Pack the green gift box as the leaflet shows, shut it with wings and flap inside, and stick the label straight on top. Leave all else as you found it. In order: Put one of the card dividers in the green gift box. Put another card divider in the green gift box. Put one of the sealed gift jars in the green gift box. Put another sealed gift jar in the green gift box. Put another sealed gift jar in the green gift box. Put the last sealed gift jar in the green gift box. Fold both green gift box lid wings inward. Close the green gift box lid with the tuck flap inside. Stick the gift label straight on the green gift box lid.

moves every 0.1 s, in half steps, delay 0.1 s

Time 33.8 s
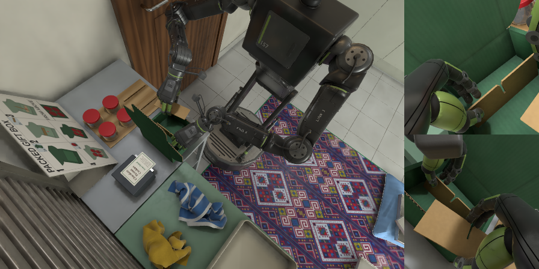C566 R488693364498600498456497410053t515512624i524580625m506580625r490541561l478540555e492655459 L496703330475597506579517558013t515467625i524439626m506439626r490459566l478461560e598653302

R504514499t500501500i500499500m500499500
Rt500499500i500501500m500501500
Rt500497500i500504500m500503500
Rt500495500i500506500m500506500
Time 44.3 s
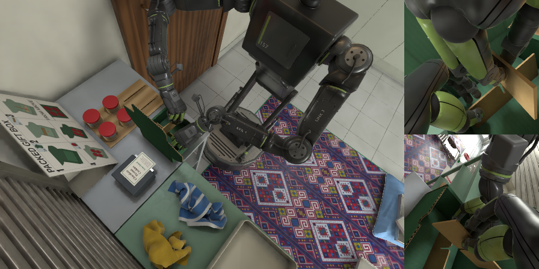C566 R491686346483594469578493438000t515541624i523555625m507554626r490543556l478542551e480630445 L495703330475597506579517558013t515467625i524439626m506439626r490459566l478461560e598654302

hold
hold
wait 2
R506502498
hold
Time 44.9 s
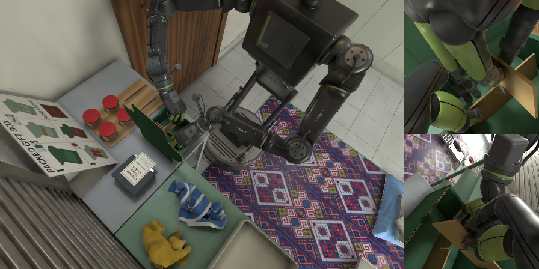C566 R491686346484594470580495440000t515541624i523555625m507554626r490543556l478542551e480630443 L495703330475597506579517558013t515467625i524439626m506439626r490459566l478461560e598654302

R506502500
hold
hold
hold
R506510498505498503500
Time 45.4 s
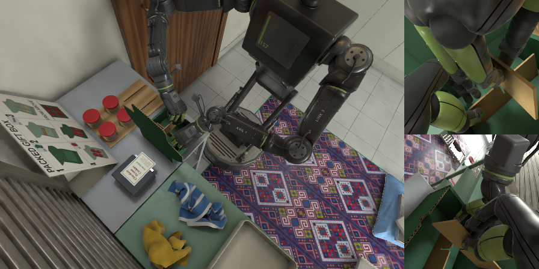C566 R491686346484594470580495440000t515541624i523555625m507554626r490543556l478542551e480631443 L495703330475597506579517558013t515467625i524439626m506439626r490459566l478461560e598654302

R505518496508496506500
R505522494508498504500
R503520497505498503500
R506522500
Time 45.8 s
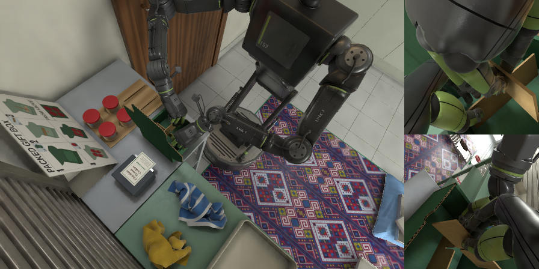C566 R491690345482595474581499441000t515541624i523555625m507554626r490543556l478542551e480631440 L495703330475597506579517558013t515467625i524439626m506439626r490459566l478461560e598654302

R504522501
R504526501501500502500
R504530499e502508514
R504528499
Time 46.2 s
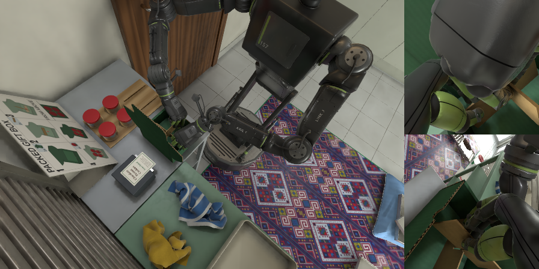C566 R492695345481595474581501442000t515541624i523555625m507554626r490543556l478542551e480633439 L495703330475597506579517558013t515467625i524439626m506439626r490459566l478461560e598654302

R504522499
R504524501
R504524499
R504524499
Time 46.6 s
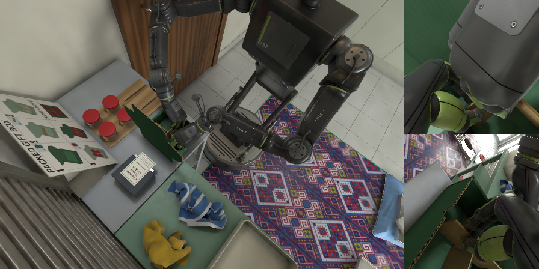C566 R491700345481595474581501442000t515541624i523555625m507554626r490543556l478542551e481635439 L495703330475597506579517558013t515467625i524439626m506439626r490459566l478461560e598654302

R504522501
R504518501
R506514498
R506508498
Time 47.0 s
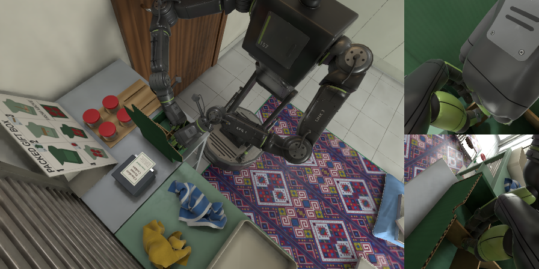C566 R491705345481595474581500442000t515541624i523555625m507554626r490543556l478542551e481637438 L495703330475597506579517558013t515467625i524439626m506439626r490459566l478461560e598654302

hold
hold
R504500499500500500500
hold
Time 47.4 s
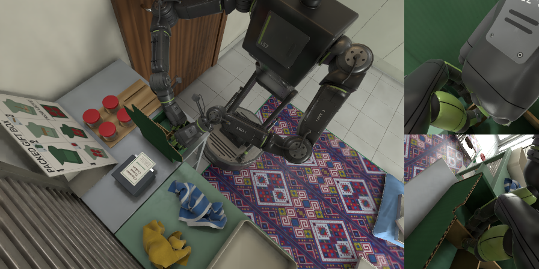C566 R492705345481595474581500442000t515541624i523554625m507554626r490543556l478542551e481637438 L495703330475597506579517558013t515467625i524439626m506439626r490459566l478461560e598654302

hold
hold
hold
Rt500509497i500496499m499494497
